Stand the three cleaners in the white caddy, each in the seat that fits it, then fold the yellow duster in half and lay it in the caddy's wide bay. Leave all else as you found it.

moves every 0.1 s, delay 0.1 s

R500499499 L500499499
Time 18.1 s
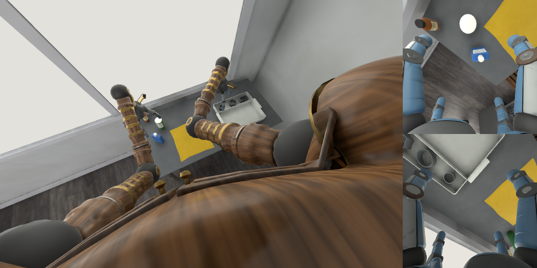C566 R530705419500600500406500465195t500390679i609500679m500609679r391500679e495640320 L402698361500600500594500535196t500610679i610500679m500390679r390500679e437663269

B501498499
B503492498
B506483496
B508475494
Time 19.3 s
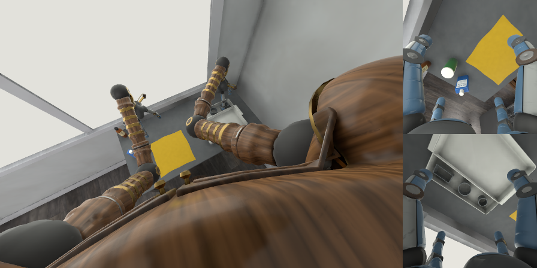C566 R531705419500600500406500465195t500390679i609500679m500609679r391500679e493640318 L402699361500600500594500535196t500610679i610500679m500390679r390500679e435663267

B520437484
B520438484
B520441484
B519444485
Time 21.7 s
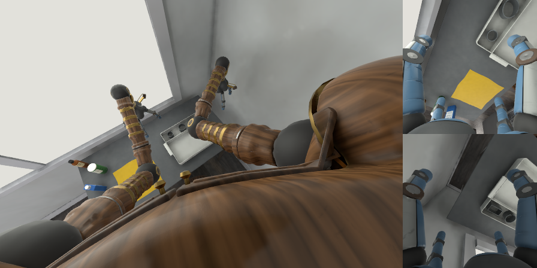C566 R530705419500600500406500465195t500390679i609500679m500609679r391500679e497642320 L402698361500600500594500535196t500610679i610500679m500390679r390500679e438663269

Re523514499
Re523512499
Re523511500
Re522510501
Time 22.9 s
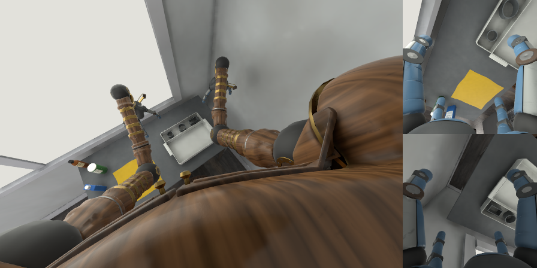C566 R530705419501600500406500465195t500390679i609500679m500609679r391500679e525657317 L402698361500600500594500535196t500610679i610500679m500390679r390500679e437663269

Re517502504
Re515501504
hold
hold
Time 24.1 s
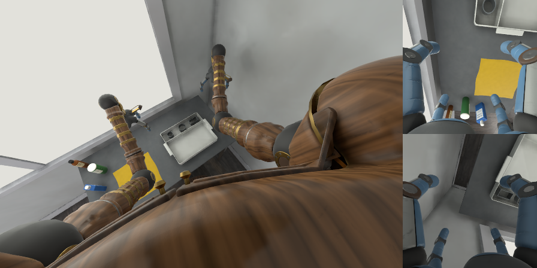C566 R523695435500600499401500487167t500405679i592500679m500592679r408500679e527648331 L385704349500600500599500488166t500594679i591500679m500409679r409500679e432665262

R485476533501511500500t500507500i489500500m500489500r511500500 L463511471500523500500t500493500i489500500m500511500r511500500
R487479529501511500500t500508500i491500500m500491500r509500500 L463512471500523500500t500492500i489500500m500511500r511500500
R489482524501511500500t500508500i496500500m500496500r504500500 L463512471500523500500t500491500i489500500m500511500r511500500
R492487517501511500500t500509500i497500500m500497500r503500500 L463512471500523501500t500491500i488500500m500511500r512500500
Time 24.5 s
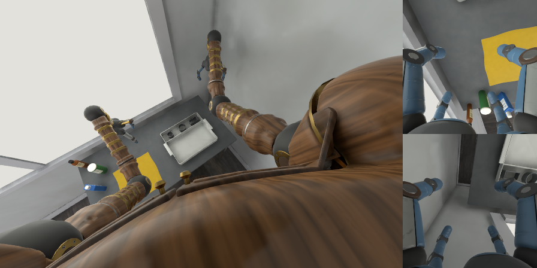C566 R517686449500600499400500505145t500414679i579500679m500579679r421500679e523634345 L369710337501600500589499454144t500585679i578500679m500422679r422500679e427667255

R495490511501510500500t500499500i496500500m500496500r504500500 L463512471500523501500t500491500i488500500m500512500r512500500
R498495504501506500500t500509500i479500498m500479498r521500498 L463512471500523501500t500491500i488500500m500512500r512500500
R499497500t500502500i499500500m500499500r501500500 L463511471500523501500t500491500i488500500m500512500r512500500
Rt500507500i496500500m500496500r504500500 L464511471500523501500t500490500i488500500m500512500r512500500
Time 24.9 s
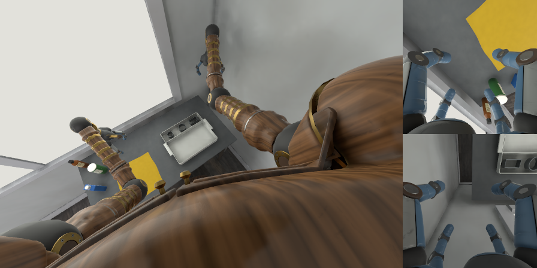C566 R515683454500600500401500517127t500422679i568500679m500568679r432500679e522627350 L352715325500600500567500425119t500574679i564500679m500436679r436500679e423668251

Rt500500499i510500500m500510500r490500500 L463511472500523501500t500489500i495500500m500505500r505500500
Ri506500500m500506500r494500500 L463512472500523501500t500488500i495500500m500505500r505500500
L463512471500523501500t500488500
Rt500499500 L463512471500523501500t500494498i487500497m500513497r513500497
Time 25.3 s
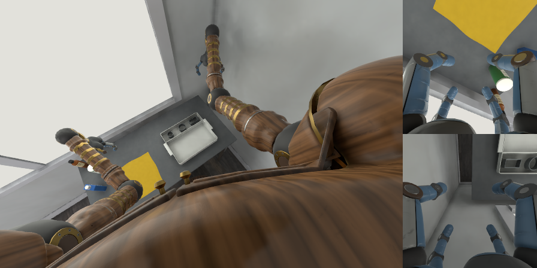C566 R515683454500600500401500517132t500424678i576500679m500576679r424500679e522628350 L335721312500600500536500407097t500560679i556500679m500444679r444500679e418667250

L464511471500523501500t500498500i499500500m500502500r501500500
L465510472500523501500t500498500m500499500
L466510473500523501500i505500501
L470509477500523501500
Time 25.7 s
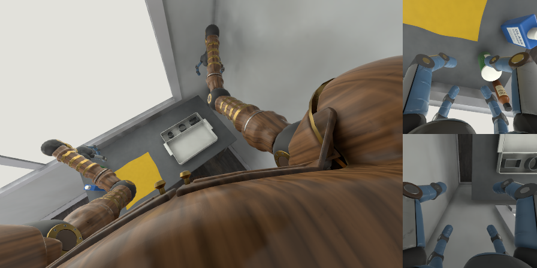C566 R515683454500600500401500517134t500423679i577500679m500577679r423500679e522628350 L319727300501600500500500400087t500555679i552500679m500448679r448500679e411666250

L475507481500523501500
L482505486500523501500
L488503490500522501500
L495501494500513501500
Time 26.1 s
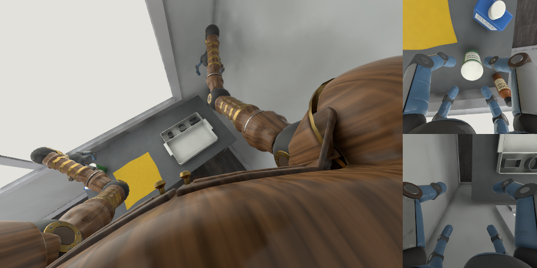C566 R515683454500600500401500517134t500423679i577500679m500577679r423500679e522628350 L309730293501600501465501406088t500554679i553500679m500447679r446500679e404664250

L500499498500504501500
hold
hold
hold
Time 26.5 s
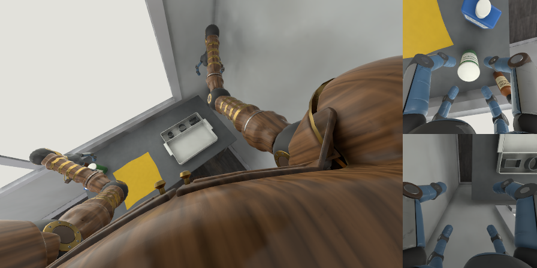C566 R515683454500600500401500517134t500423679i577500679m500577679r423500679e522628350 L308730292500600500458501409088t500554679i553500679m500447679r446500679e403663249

hold
R502499498 L502498499
R503499498
hold
hold
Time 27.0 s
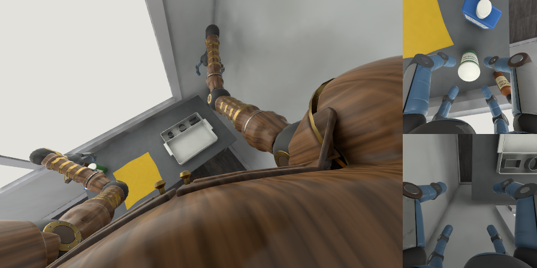C566 R516683453500600500401500517134t500423679i577500679m500577679r423500679e522628350 L308730292500600500458501409088t500554679i553500679m500447679r446500679e404664249

hold
L502507500t500495500i495500500m500505500r505500500
L503517501499500500500
L503524501t500495500i495500500r506500500
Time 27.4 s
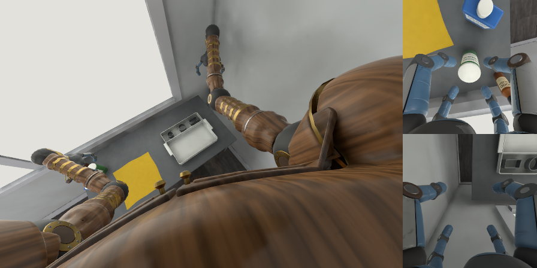C566 R516683454500600500401500517134t500423679i577500679m500577679r423500679e522628350 L308733292501600500458500409083t500551679i551500679m500449679r448500679e404664249

L502526501t500495500i495500500m500505500r506500500
L502521500t500498499i496500499m500503499r504500499
L502513499t500488496i483500494m500517494r517500494
L501505499t500499499i498500499m500502499r503500499
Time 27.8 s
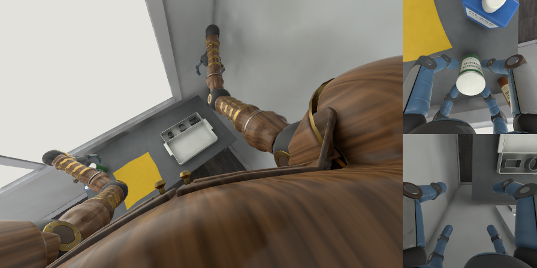C566 R516683454500600500401500517134t500423679i577500679m500577679r423500679e522628350 L309743292501600499458500409072t500546678i546500678m500454678r455500679e403663249

Lt500491497i487500496m500513496r514500495
Lt500504502i507500503m500494503r493500503
Li504500503m500496503
Lt500499503i506500503m500493503r493500503
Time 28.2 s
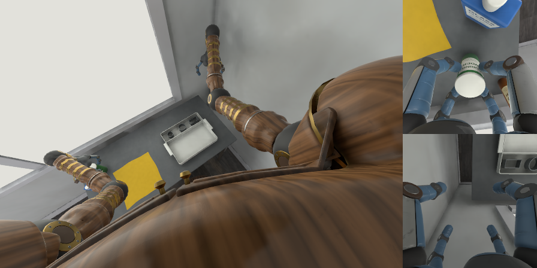C566 R516683454500600500401500517134t500423679i577500679m500577679r423500679e522628350 L309744292500600499458500409060t500541677i539500677m500461677r460500677e403663249

Lt500491501i503500501
Lt500490500
Lt500492496i482500494m500517494r518500494
Lt500485491i467500486m500533486r533500486
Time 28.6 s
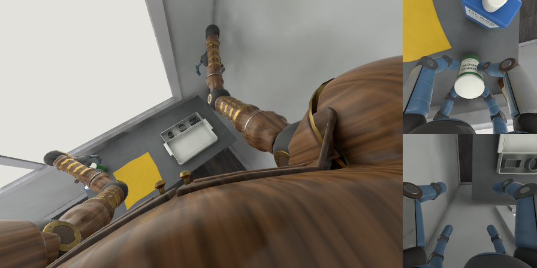C566 R516683454500600500401500517134t500423679i577500679m500577679r423500679e522628350 L309744292500600499458500409059t500535679i544500679m500456679r456500679e403663249

Lt500478486i459500478m500541478r541500478
Li467499482m499536481r535499481
hold
hold
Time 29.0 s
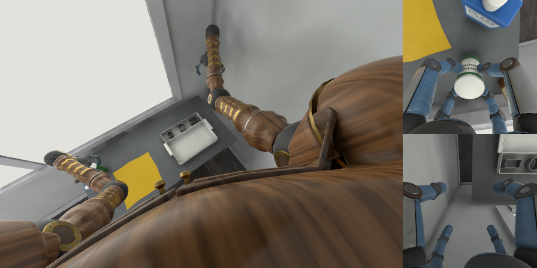C566 R516683454500600500401500517134t500423679i577500679m500577679r423500679e522628350 L309744292501600500458500409051t500534676i534501676m500463677r464501677e403663249

hold
hold
R502499499 L501497499
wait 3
L502489500t500479488i468500482
L504479501
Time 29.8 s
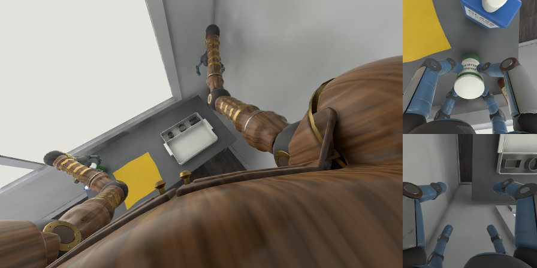C566 R516683454500600500401500517134t500423679i577500679m500577679r423500679e522628350 L309744292500600499458500409051t500533676i534501676m500463677r464501677e403664249

L509471504
L516466508
L526466515500499500500
L536471521500498500500
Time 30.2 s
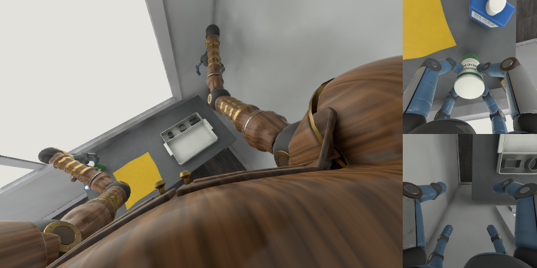C566 R516683454500600500401500517134t500423679i577500679m500577679r423500679e522628350 L312733294500600500458500409051t500534676i534501676m501463677r464501677e407665248

L543480525500497500500
L546487527
L547494527500498499500
L546498527500498499500
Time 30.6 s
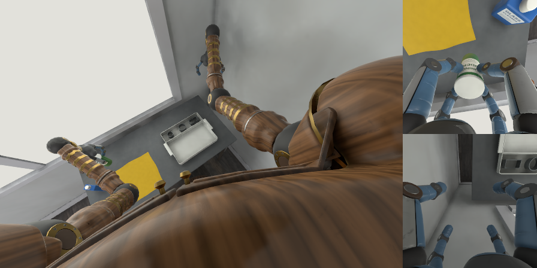C566 R516683454500600500401500517134t500423679i577500679m500577679r423500679e522628350 L329724305499600500461499408051t500534676i534501676m501463677r464501677e416668246

L546499527500498499500t500479489i468501482m498535481r535499481
L546499527500498499500
L546499527501498499500
L547499527501498499500
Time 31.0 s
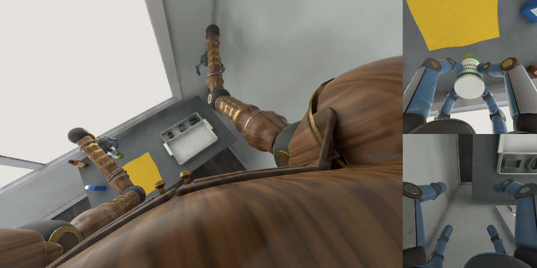C566 R516683454500600500401500517134t500423679i577500679m500577679r423500679e522628350 L350724317499600499464499407051t500534676i534501676m500463677r464502677e423670244

L547498527500498499500
L546498527500498499500
L545499527500498500500
L546499527501498500500
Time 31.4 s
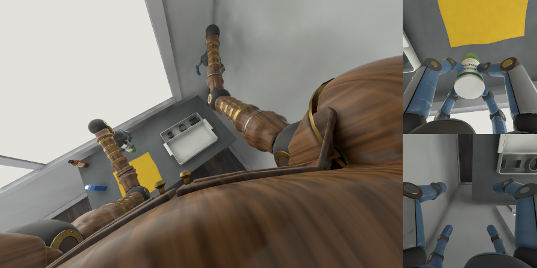C566 R516683454500600500401500517134t500423679i577500679m500577679r423500679e522628350 L370724329500600499468499405051t500534676i534502676m500463677r464502677e427670243

L546499527501498499500
L546498526500498499500
L546498527500498499500i468502482m497535481r535500481
L545498527501498500500
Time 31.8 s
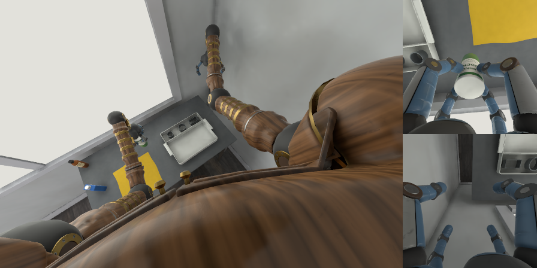C566 R516683453500600500401500517134t500423679i577500679m500577679r423500679e522628350 L390724342499600499471499404051t500534676i534502676m500463677r464502677e430670246

L545498527501498500500
L546498526501498499500
L546498527501498499500
L545498527501498500500
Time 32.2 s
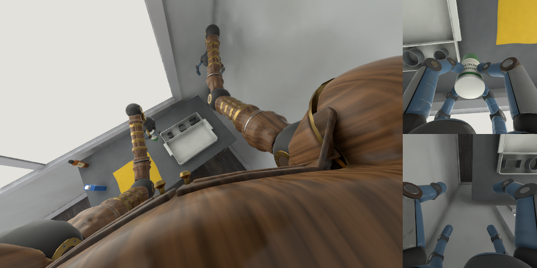C566 R516683453500600500401500517134t500423679i577500679m500577679r423500679e522628349 L410724354499600499474499403051t500534677i534502676m500464677r464502677e432668252

L545498526501498500500e510492526
L545498526501498499500
L546498527501498499500
L545499526500498499500
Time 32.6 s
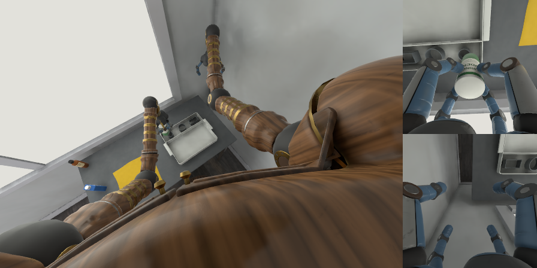C566 R515683453500600500401500517134t500423679i577500679m500577679r423500679e522628349 L431724366499600500478500402051t500534677i534502676m500464677r464502677e436665262

L544501526500498499500
L541502525501498500500
L534504520501498500500
L526505514501498499500
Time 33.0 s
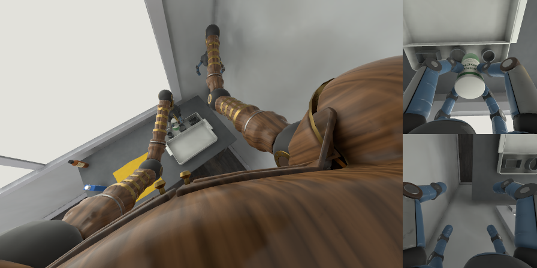C566 R515683453500600500401500517134t500423679i577500679m500577679r423500679e521628349 L450725378499600499481499402051t500534677i534502676m500464677r464502677e441660274

L515506508
L506505504
L502503500501500500500i468503482r535500481
hold
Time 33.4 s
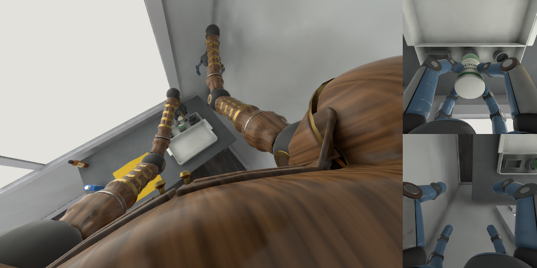C566 R515683453500600500401500517134t500423679i577500679m500577679r423500679e521628349 L458729383500600499483499401051t500534677i534502676m500464677r464502677e444657279

hold
hold
hold
hold
L498499498
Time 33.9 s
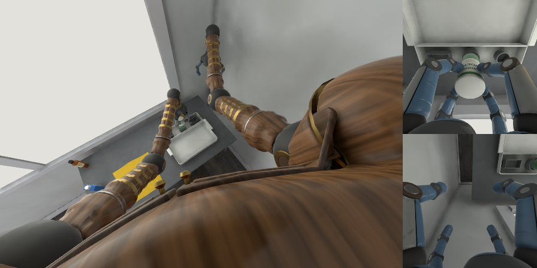C566 R515683453500600500401500517134t500423679i577500679m500577679r423500679e521628349 L459729383499600500483500401051t500535677i534503676m500464677r464503677e444657279

L497500497
Li468503482m497533482
hold
hold
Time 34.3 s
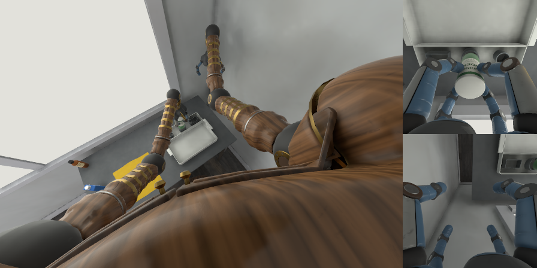C566 R515683453500600500401500517134t500423679i577500679m500577679r423500679e521628349 L458730383499600500483500401051t500535677i534503676m500464677r464503677e444657279

hold
L500500499501500499500
L499502498
L499503498
L499503498501500499500
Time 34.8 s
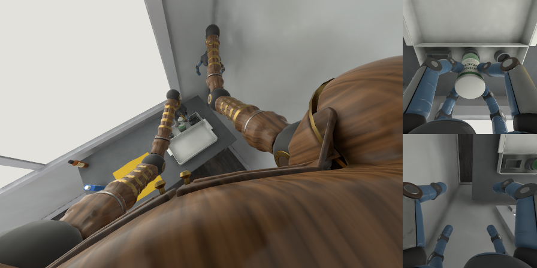C566 R515683453500600500401500517134t500423679i577500679m500577679r423500679e521628349 L458730383500600501483501401051t500535677i534503676m500464677r464503677e443658278

L499503498
L499503498
L500502499
L500503499
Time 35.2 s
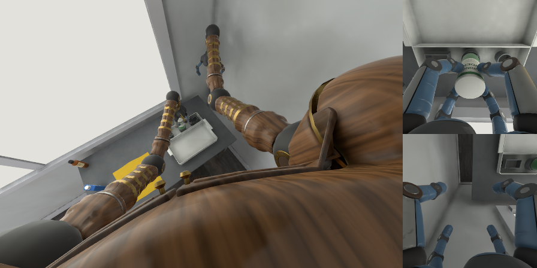C566 R515683453500600500401500517134t500423679i577500679m500577679r423500679e521628349 L458733383501600501483501401051t500535677i534503676m500464677r464503677e443658278

L500503499
L499503499
L499504498
L500504498
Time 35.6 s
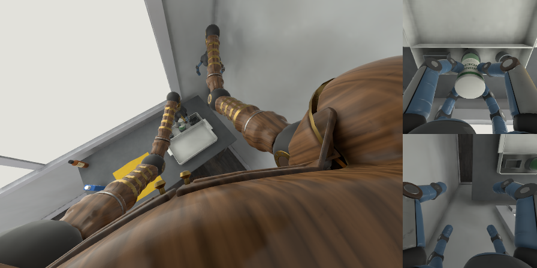C566 R515683453500600500401500517134t500423679i577500679m500577679r423500679e521628349 L458735383501600501483501401051t500535677i534503676m500464677r464503677e443658278

L500503498
L499503499
L499504499
L500504498t500477488i468504482m497532483r536500480
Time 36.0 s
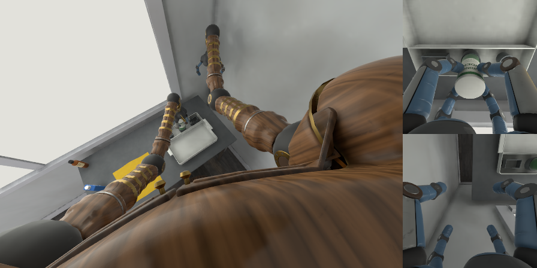C566 R515683453500600500401500517134t500423679i577500679m500577679r423500679e521628349 L458737383501600501483501401051t500535677i534503676m500464677r464503677e443658278

L500503498
L500503498
L499503499
L499504499
